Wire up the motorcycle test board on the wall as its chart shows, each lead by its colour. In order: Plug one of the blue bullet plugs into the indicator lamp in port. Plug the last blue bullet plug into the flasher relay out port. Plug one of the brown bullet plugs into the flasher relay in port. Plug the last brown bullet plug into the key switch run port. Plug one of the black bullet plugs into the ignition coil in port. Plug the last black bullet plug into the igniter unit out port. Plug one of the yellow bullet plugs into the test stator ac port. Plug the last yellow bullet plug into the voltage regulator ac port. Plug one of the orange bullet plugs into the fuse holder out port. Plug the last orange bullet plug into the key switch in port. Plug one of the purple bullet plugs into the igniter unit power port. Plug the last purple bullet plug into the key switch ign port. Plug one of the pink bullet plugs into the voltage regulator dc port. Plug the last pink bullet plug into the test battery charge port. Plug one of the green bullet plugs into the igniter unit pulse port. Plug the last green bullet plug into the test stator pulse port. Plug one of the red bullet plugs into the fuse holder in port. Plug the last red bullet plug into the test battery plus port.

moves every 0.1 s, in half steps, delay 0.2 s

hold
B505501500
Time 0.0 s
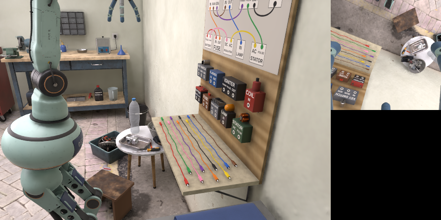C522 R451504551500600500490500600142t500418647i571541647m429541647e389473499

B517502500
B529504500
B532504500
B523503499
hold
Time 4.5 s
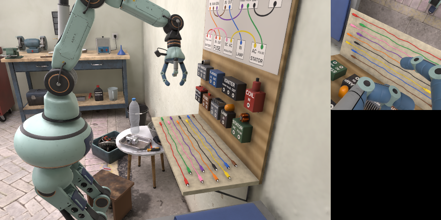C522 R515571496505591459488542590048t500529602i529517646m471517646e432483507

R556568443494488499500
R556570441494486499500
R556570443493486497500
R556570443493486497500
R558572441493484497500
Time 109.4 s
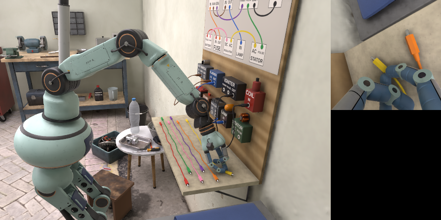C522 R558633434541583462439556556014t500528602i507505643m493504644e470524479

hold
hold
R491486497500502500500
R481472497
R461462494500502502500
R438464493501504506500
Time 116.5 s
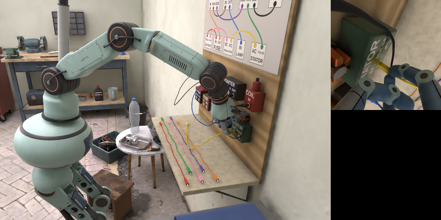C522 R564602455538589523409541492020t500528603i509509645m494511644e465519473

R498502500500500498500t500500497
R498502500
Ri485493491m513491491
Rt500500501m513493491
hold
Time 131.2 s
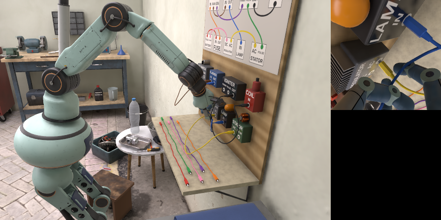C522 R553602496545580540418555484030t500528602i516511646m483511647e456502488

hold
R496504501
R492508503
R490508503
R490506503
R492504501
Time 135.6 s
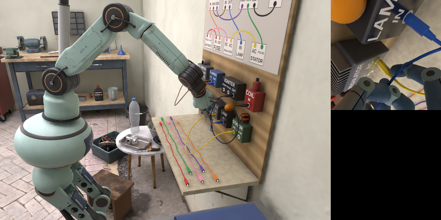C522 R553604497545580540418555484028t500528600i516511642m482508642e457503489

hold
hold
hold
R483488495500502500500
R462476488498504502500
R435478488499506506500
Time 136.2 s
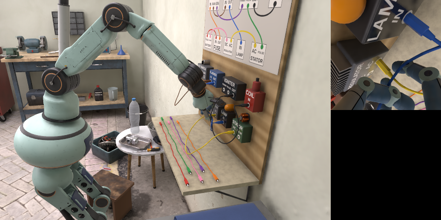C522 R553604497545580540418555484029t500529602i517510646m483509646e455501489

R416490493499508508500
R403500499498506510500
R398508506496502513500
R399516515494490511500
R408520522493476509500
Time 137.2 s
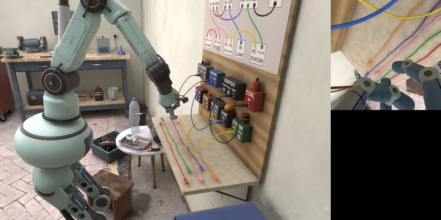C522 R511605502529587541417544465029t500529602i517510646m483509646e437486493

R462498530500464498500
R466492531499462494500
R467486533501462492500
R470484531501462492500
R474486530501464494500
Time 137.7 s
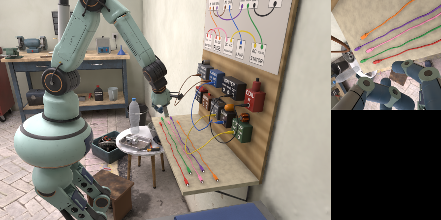C522 R500605511516587547436546438029t500529602i517509646m483509646e434484495

R478496530501466496500
R482508527503464495500
R484520527504464497500
R488530526504464499500
R490540528506464501500
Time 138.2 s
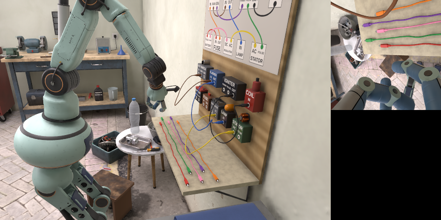C522 R493604519504586552463549421029t500529602i517509646m483509646e436485497

R494548525507464503500
R500554526506462501500
R510554527508464499500
R533552531507466495500
R557546532506470489500
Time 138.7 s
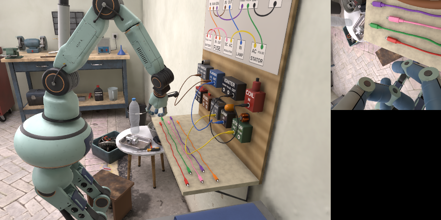C522 R491617527485583554492553416029t500529602i517509646m483509646e451496498

R578532531504480485500
R591518526503488481500
R588508523501494482500
R575504517502498484500
R556502512502500488500
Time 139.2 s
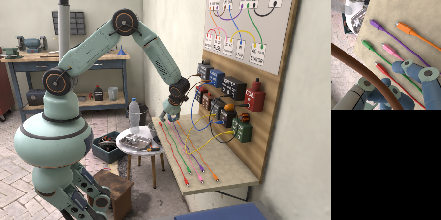C522 R510626535482583553517556419029t500529602i517509646m483509646e464510502

R540502508501500492500
R523500505499500494500
hold
hold
hold
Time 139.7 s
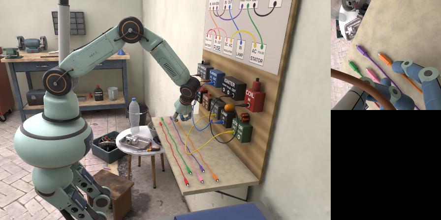C522 R522626537488584553522555419029t500529602i517509646m483509646e466514503

hold
R497508509502502502500
R496516517
R498524516501502504500
R500528512
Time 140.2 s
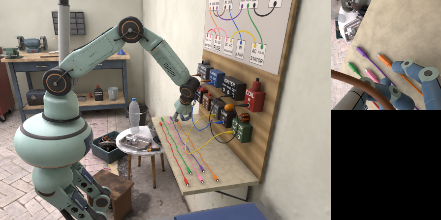C522 R521628538488583554521555420029t500529602i517509646m483509646e467515503

R499526506500500502500
R500520502500500502500
R500512500
Ri500502501m500502501
Ri500505503m500505502
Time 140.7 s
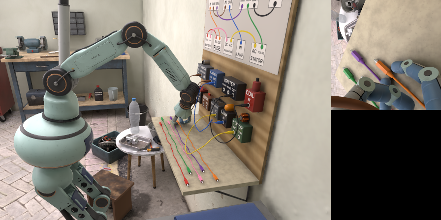C522 R521633540487583555519556420027t500529602i516507645m483508646e469519504

Ri500508503m500507503
Ri490500500m510500500
Ri484496493m516496493
hold
Ri493499496m507499496
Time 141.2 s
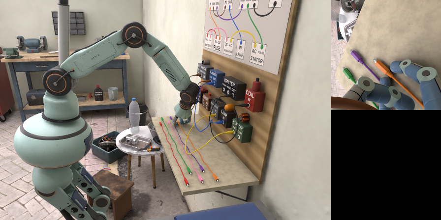C522 R521633540487583555519556420023t500529602i513507646m487507646e469519504

Ri494501498m505501498
Ri493501498
Rt500499498i492500497m506501498
hold
hold
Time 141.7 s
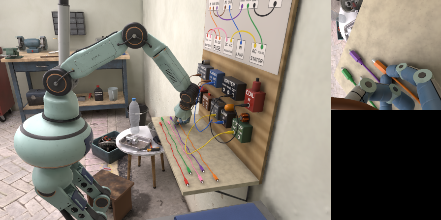C522 R521634540487583554519556420016t500528601i508505644m491505644e470519504

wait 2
Ri507504499m493504499
Rt500500501
Rt500501502i507504499m493504499
Ri507504499m493504499
Ri508505499m493505498
Rt500500498i509506500m492506499
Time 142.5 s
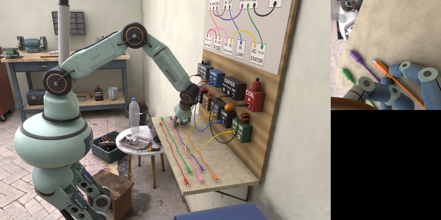C522 R521634540486583554519556420024t500528602i513508642m486508642e470519504

Ri510507502m491506501
Rt500499498i508506505m492505504
Ri501503504m500501504
Ri494500502m508497502
R500506502t500500501i491498502m508497502
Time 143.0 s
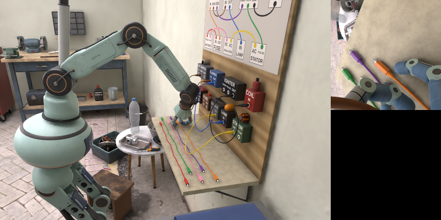C522 R521633540487583554519556420036t500528600i520512642m477513641e469519504

Ri491499501m509498501
Rt500501502i492500501m507499501
hold
R500502500
R501488494
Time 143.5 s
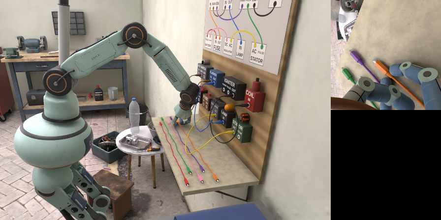C522 R521634540487583554519556419022t500528602i510508643m488508644e469519504

R502474488500502498500
R502470488499504496500t500499499i509502500m492502500
R502474490t500499498i509500501m493501501
R501486494500500498500i507500502m495501502
hold
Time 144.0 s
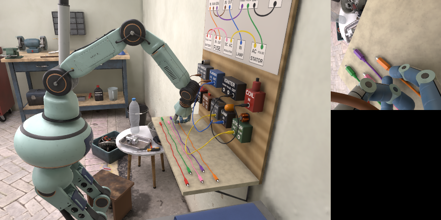C522 R522629538489583554519555419024t500528602i512510644m486509644e467515503

hold
Rt500500501i500500501
hold
R500502502t500501502
R499508508
R498514514500498502500m500500501
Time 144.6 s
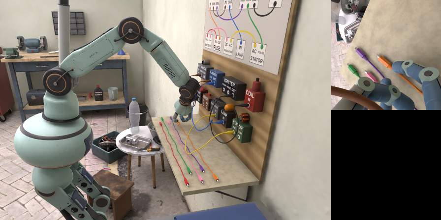C522 R522628538489583554519555419029t500528601i517510646m483510646e467514503

R498520514501496504500
R499526508
R501524504500500502500
R500520502500500502500
hold
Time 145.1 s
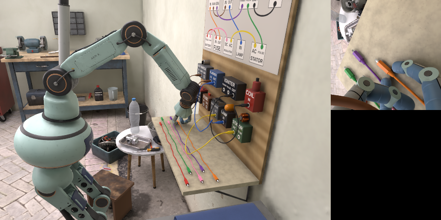C522 R522633540487583554520556420029t500529602i516509646m483509647e469518504

R498510502i501503502m500504501
Ri501507504m499507502
Ri501509504m499510503
Ri489501500m511501500
Ri483496493m516497494
Ri485496493
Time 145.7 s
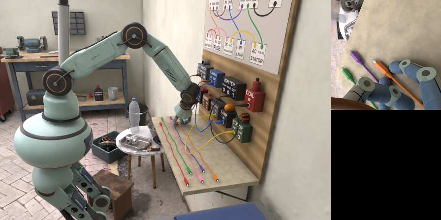C522 R522633540487583554520556420026t500529602i515507646m484507646e470519504

Ri494499497m505501498
Ri494501498m503503500
Ri493501498m502504500
hold
hold
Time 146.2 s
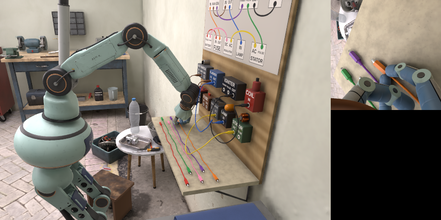C522 R522634540486583554519556420016t500529603i508504644m491504644e470519504

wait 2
Rt500499498i508504499m493504499
Rt500499499
Rm493504499
Rt500500501i507505499m493505499
Ri508507500m491506500
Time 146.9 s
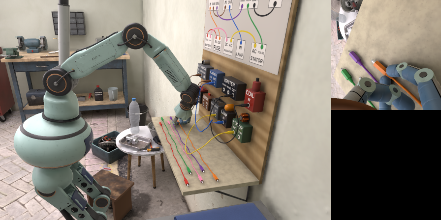C522 R522634541486583554519556420021t500528601i511506642m487506642e470520504

Ri509508501m489508502
Ri511510504m490508505
Rt500500498i508509505m496505504
Ri502506504m503502503
hold
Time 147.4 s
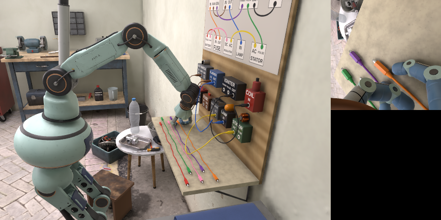C522 R522634541486583554520556420033t500528602i518510641m479510642e470519504

hold
hold
R501492494500502500500
R502478488500502498500
R502472488499502496500t500500502i497497501m500498500
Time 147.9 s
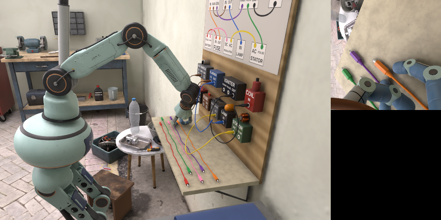C522 R522633540486583554520556420031t500528600i518510643m482509643e469519504

R500474490i497495501m501498501
R501486494500502498500t500500502i497495501m501498502
R502496498i499498501
hold
Ri500500501
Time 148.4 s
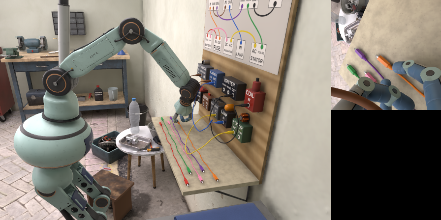C522 R522628538490583554519555419029t500528602i517510646m483510645e467514503

hold
hold
R499506508500496502500
R498512514500494502500
R498518514500496502500
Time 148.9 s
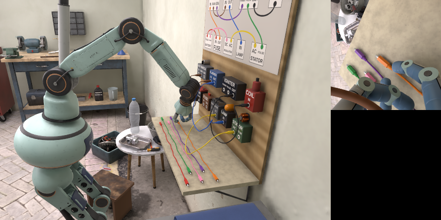C522 R522628538489583554519555419029t500528602i517510647m483509646e467515503

R498522510501496504500
R499522504
R500520502
R500512500
Ri501503502m501502502
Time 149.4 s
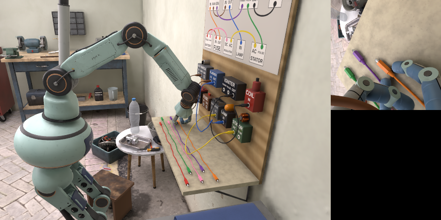C522 R522633541485583554521556420028t500528602i516508646m483509646e470519505

Ri502507503m501505503
Ri503510504m501508503
Ri490500500m510500500
Ri484496493m517496492
hold
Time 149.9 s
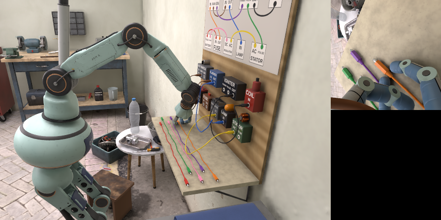C522 R522633540485583554521556420026t500528602i516507646m485507647e470519504

Ri493500497m508499496
Ri495502499m506501498
hold
hold
hold
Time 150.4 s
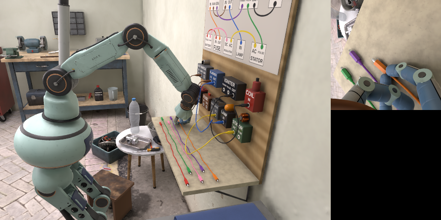C522 R522634541485583554521556420016t500528602i509504644m492505644e470520505

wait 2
R496484499
R487468496500502500500
R463464485499504504500t500500499i494499497m507499496
R435470474498506510500i491498496m509497495
R418474464498506514500t500500501i489497495m511497494
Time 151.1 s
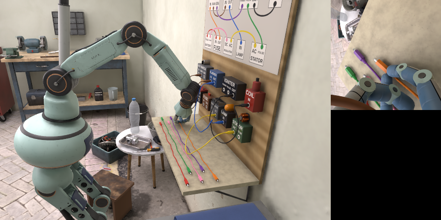C522 R520630540486583554520556420016t500528602i508506645m493506644e467514504

R411476459498510516500t500500501i488497494m512496493
R413470461496518517500m513497493
R428464465493524517500t500500498
R453460473490528514500
R477460483489532510500
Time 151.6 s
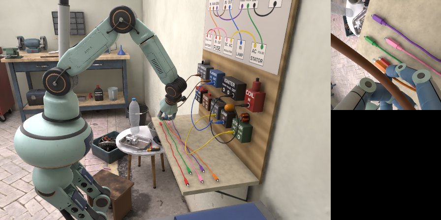C522 R497622530482582554503556417015t500528603i507505644m493505644e455500499

R492458489489536506500
R503458491488536504500
R511458494488536504500
R516460496490534502500
R519458495492536499500
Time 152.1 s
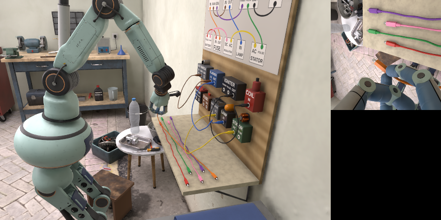C522 R494611526493586550472547416015t500528601i508505644m493505644e442489499

R523458494496536499500
R525458494498536498500
R530460495498536498500
R536460495497538496500
R538464494499536496500
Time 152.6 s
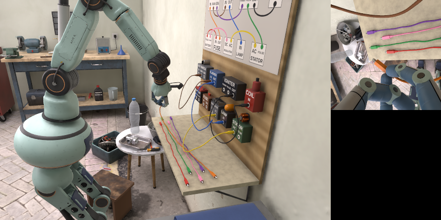C522 R500599524510589545445543428014t500528601i508505644m493505644e431482500

R546470495502538498500
R554482496504538499500
R560498497504536499500
R566510496504536501500
R572522497507536503500
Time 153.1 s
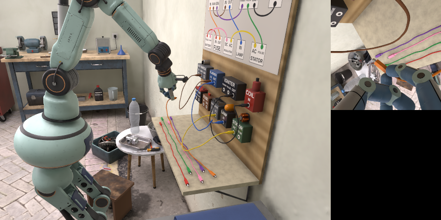C522 R513592523527588540424545452015t500528601i508505644m493505644e430482501

R577534498507536505500
R573540501507532505500
R563540502507526503500
R549532501504520501500
R534522499502514502500
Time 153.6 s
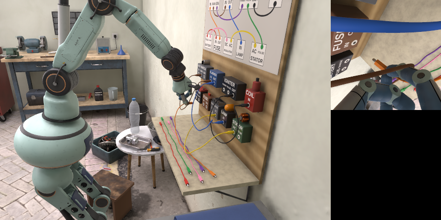C522 R533599522535587535412543481014t500528601i508505644m493505644e445491501

R516512500502508500500
hold
R500500500
hold
hold
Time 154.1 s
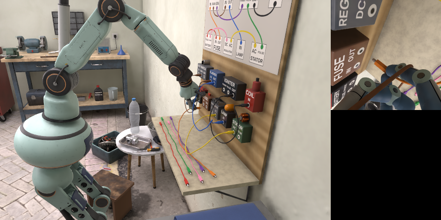C522 R539604522537587534410542490015t500528601i508505644m493505644e449494502

hold
hold
R505498503501508496500
R511498506502514490500
R515498506502514490500
